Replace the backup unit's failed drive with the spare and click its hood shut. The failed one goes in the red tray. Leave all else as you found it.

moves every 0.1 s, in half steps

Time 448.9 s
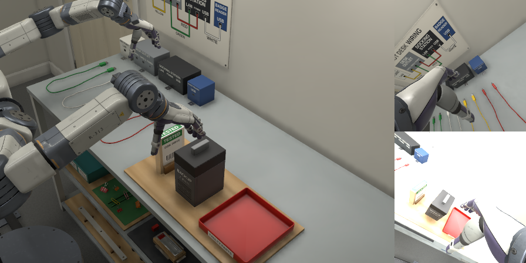C538 R486666458500600500576500565096t515488623i521606624m504606625r487607622l472604602e406644396 L454679600500600500425500434096t515512623i521394624m504394625r487393622l472396602e366661618

hold
Lt500501499i500498499
Lt500508497i500491496m500495498r500498499
Lt499515492i500484491m500490494r500492495l499495497
Lt500520487i500479485m500482487r500483489l499489492
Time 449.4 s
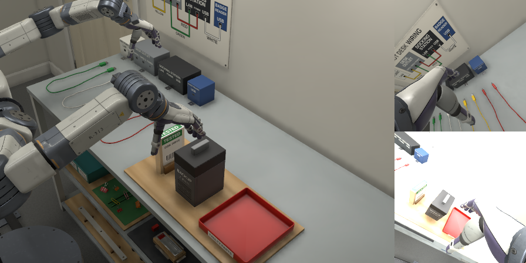C538 R486666458500600500576500565096t515488623i521606624m504606625r487607622l472604602e406644396 L454679600500600500425500434096t515517621i521391623m504391624r487392621l472395602e366661618

Lt501517487i500484488m500482486r500482487l498483485
Lt500509491i500490490l499487488
Lt500504495m500493494r500493494
Li500498497m500497498r500495496l499496495
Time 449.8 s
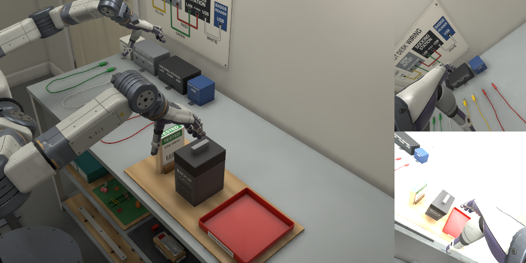C538 R486666458500600500576500565096t515488623i521606624m504606625r487607622l472604602e406644396 L454679600500600500425500434096t515536607i521371608m504371609r487372607l470378588e366661618

Rt500501500i500499500m500499500r500499500l500499500 Lt500499501i500501501m500500501r500499500l500499498
R503502503500496500500t500512501i500488501m500488500r500488500l500491505 L493504493500502500500t500495505i500506505m500505505r500505504l502505505
R504504507500488500500t500512501i500486501l500492504 L481508479500504500500e490500509
R506510516500480500500t500514501i500487500m500488500r500489500 L464516463500506500500t500495504i500506505m500506504r500506504e476490519
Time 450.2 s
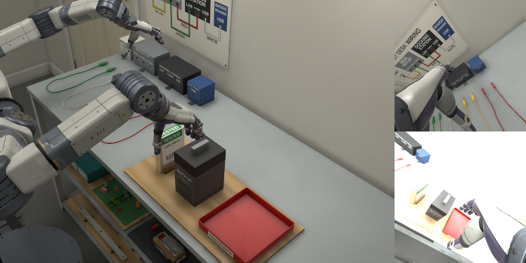C538 R486666459500600500573500568083t515498624i521594625m504597625r487597622l472598606e407644396 L452680598500600500424500435096t515533610i521375612m504374612r487374609l472384593e365662619

R508514520500472500500t500513500i500488500m500488500r500488500l501489503 L449522447499510501500t500497503i500504503m500505504r500504504e472496523
R510516523500466500500t500513500i500488500m500488500r500488500l500487502 L437528436499512501500t500497502i500503502m500504503
R513516526500462500500t500512500i500488500m500488500r500489500l500488501 L434530430499514501500t500497502
R514518525500462500500t500511500i500489500m500488500r500488500l500493499 L434530430499514501500t500499500i500502501r500501500
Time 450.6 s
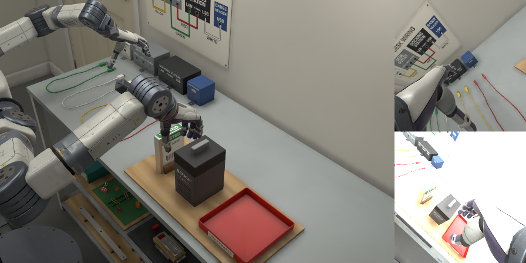C538 R488669463500600500556500583053t515513624i521579625m504582625r488583622l473581610e415650397 L440685586500600500419500442096t515528614i521379615m504379616r487378613l472385594e360663623

R514518525500462500500t500508500i500495500m500493500r500493500 L437528433498514504500t500493504i500506503m500503501e490510509
R513516526500464500500t500502500i500496500m500495500r500495500l500497500 L446524444498510504500t500499501i500501501m500501501e487488509
R511516527500464500500t500502500m500497500r500497500l500496500 L458518457499508501500i500498499m500499500e488480505
R513518526500462500500t500507498i500495499m500497499 L476510476499504501500t500502498
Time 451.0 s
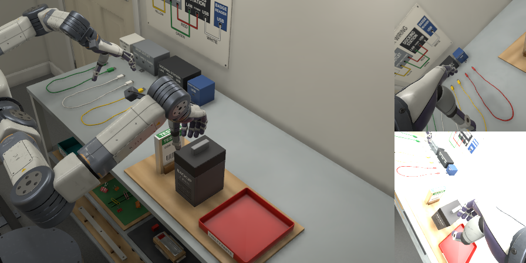C538 R491673469500600500532500595039t515519625i521573625m504574625r488574622l473576609e425656401 L429690575499600499415499448096t515525616i521381616m504380617r487379612l472385594e357662625

R513516526500462500500t500501500i500499500m500499500 L491504490
R513516526500464500500t500499500i500501500
R513516526500464500500t500498501 Lt500501500
R512516525499462501500
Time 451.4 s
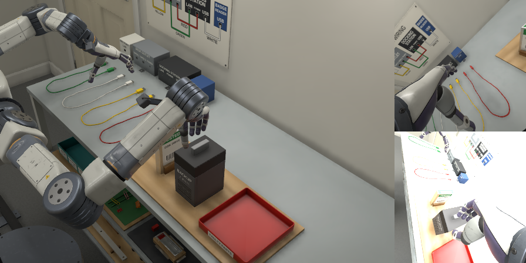C538 R494676474500600501506499600036t515521624i521572625m504573625r488573622l473575609e437667408 L427690573498600499414498448096t514526615i521380615m504379616r487379612l472385594e357662625

R512518525499462501500
R513518526500462500500 L501500501
R513518526499464499500
R511516527499464499500e540524559
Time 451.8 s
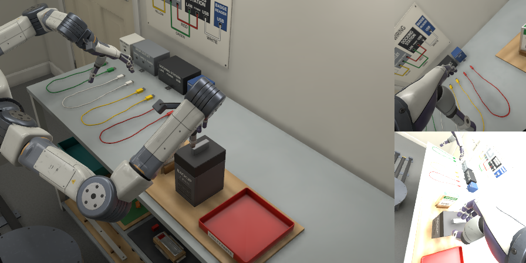C538 R496680479500600501480499598036t515522625i521572625m504573625r488573622l473575609e449678421 L427690573498600499414498448096t515527615i521380615m504379616r487379612l472385594e357662625

R511516527500462500500e533508551
R511516527499462501500e529496547
R512516525499462501500e525490542
R512516525500464500500e522482536
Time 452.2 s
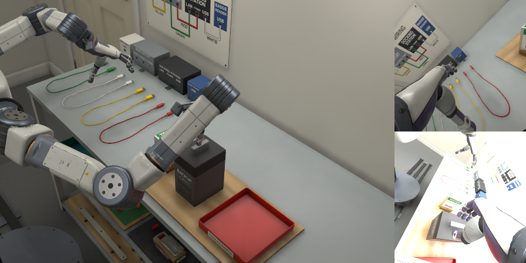C538 R498683484500600500458500591036t515522625i521572625m504573625r488573622l473575609e455679431 L427690573498600499414498448096t515527615i521380615m504379616r487379612l472385594e357662625

R512516525500464500500e516470526
R510514520499470499500e510466517
R508510515500478500500e508472515 Le500500500
R505506509501488499500e504486507
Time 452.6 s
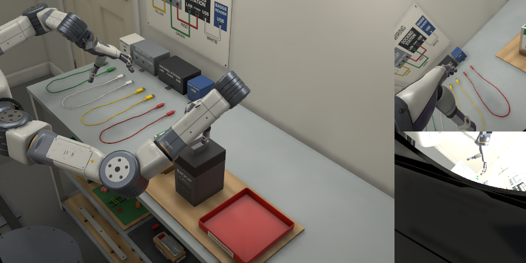C538 R501686488500600500436500577036t515522625i521572625m504573625r488573622l473575609e458673436 L427690573498600499414498448096t515527615i521380615m504379616r487379612l472385594e357662625

Re503494503
hold
R500500500500500500500
hold
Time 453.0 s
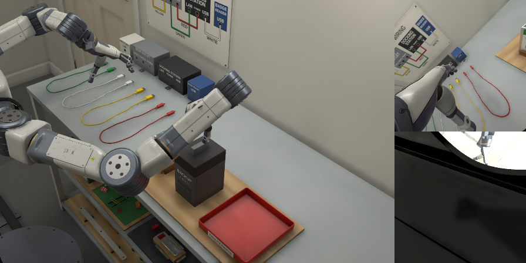C538 R501686489500600500435500576036t515522625i521572625m504573625r488573622l473575609e458672436 L427690573498600499414498448096t515527615i521380615m504379616r487379612l472385594e357662625

R500504500
R499520501
R499536501499500501500t500506500i500496500m500495500r500495500l500496500
R499540499
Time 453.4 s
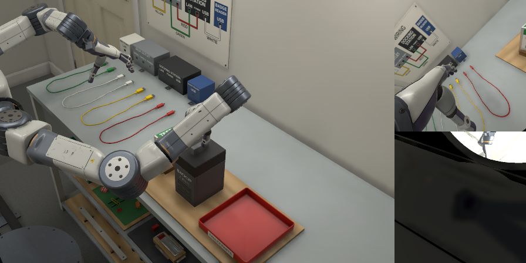C538 R501691489500600500435500576031t515524625i521570625m504570625r488570622l473573609e458673435 L427690573498600499414498448096t515527615i521380615m504379616r487379612l472385594e357662625

R500536500i500496500m500495500r500495500l500496500
R500532500i500499500m500499500r500497500l500497500
R500528500t501509498i500496499m500498499
R500518500t500501500i500500501m500499500
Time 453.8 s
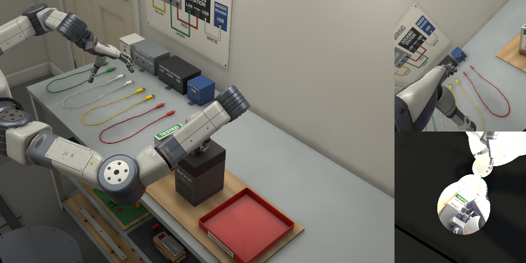C538 R501696489500600499435500576023t515529624i521567625m504567625r488567622l473569609e457675433 L427690573498600499414498448096t515527615i521380615m504379616r487379612l472385594e357662625

R500506500t500506498i500497499m500498499
Rt499496500i500499500m500499500
Rt500502500i500495500m500496500r500495500l500495500
Rt500496501i500498501
Ri500496501m500496501r500494500l500495500
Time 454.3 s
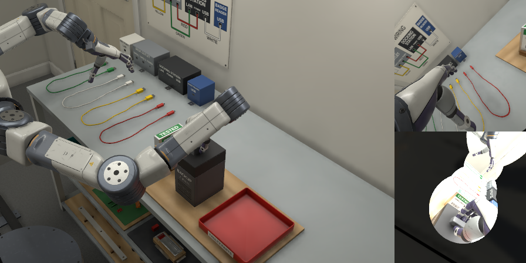C538 R501697489500600500435500576017t515531624i521563625m504563625r488563622l473565609e456676433 L427690573498600499414498448096t515527615i521380615m504379616r487379612l472385594e357662625

Ri500495500m500496500r500494500l500495500
Ri500494500m500495500r500494500l500495500
Ri500495499m500494499r500500499l500495500
Rt500506499i500496498m500499499r500497499l500496500
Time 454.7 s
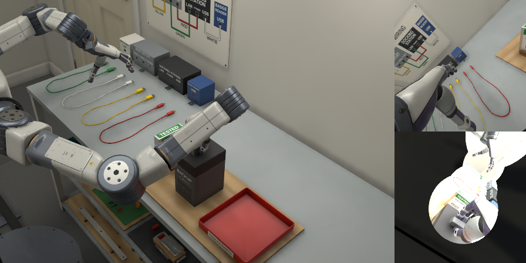C538 R501697489500600500435500576016t515528624i521559626m504559626r487559622l472559609e456676433 L427690573498600499414498448096t515527615i521380615m504379616r487379612l472385594e357662625

Rt502519495i499490496m500496498r500496498l500497500
Rt503531488i499483493m500493496
Rt504536483i499479491m501490495r501494498
Rt504534483i499479490
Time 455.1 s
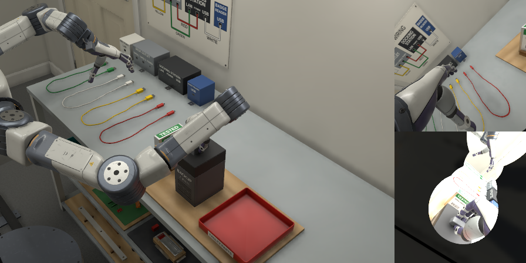C538 R501697489500600500435500576010t515533624i521558625m504559625r487559622l472556609e456676433 L427690573498600499414498448096t515527615i521380615m504379616r487379612l472385594e357662625

Rt504535483i496477490m501488495r501493497l500498500
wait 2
Rt504536482
hold
R500496497
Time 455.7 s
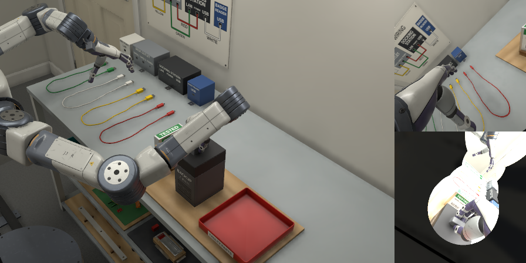C538 R501697489500600500435500576010t516533624i524557626m505558625r487558622l472554609e457676433 L427690573498600499414498448096t515527615i521380615m504379616r487379612l472385594e357662625

R500492497
R500488497
R499488499
R500486500
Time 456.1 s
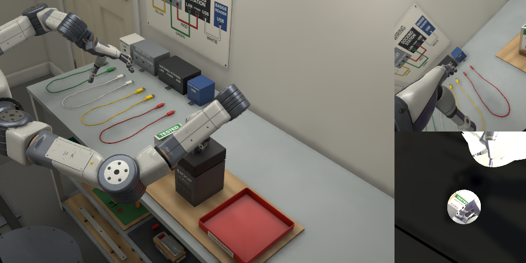C538 R501695489500600500435500576010t517533624i524557626m505558625r487558621l472554609e457675433 L427690573498600499414498449096t515527615i521380615m504379616r487379612l472385594e357662625

R500484500
R500470500i495477489r501495498
R500450500
R499438501e506468513 Le500502500
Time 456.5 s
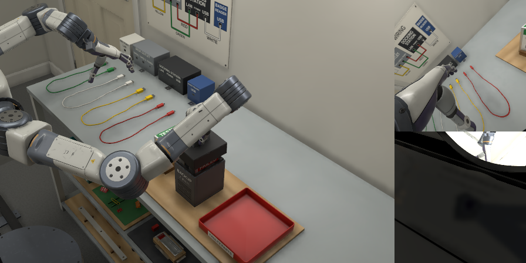C538 R501688489500600500435500576009t517533624i522558626m505557625r488557621l472554609e458674435 L427690573498600499414498448096t515527615i521380615m504379616r487379612l472385594e357662625

R499440501e502454509
R500458500e501460504
R500480500
hold
